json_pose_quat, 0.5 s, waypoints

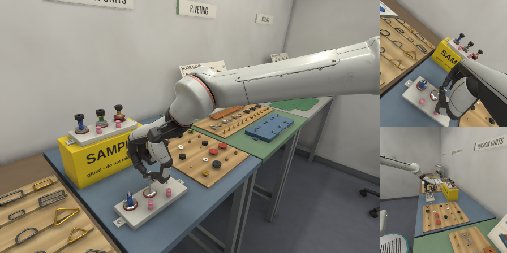R 654 -17 69, 0 1 -100, 98 -20 0, 11, tips 25 42 155, 25 88 157, 9 61 104, -14 57 93, -31 56 83. Camera 369 363 441, 37 -83 -42, -90 -43 5
{"arm": {"position": [0.654, -0.017, 0.069], "rotation": [0.002, -0.775, -0.631, -0.002], "gripper": 0.011, "thumb": [0.025, 0.042, 0.155], "index": [0.025, 0.088, 0.157], "middle": [0.009, 0.061, 0.104], "ring": [-0.014, 0.057, 0.093], "little": [-0.031, 0.056, 0.083]}}

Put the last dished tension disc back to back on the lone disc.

{"arm": {"position": [0.654, -0.017, 0.061], "rotation": [0.010, -0.774, -0.631, -0.053], "gripper": 0.010, "thumb": [0.025, 0.043, 0.154], "index": [0.025, 0.086, 0.156], "little": [-0.030, 0.056, 0.082]}}
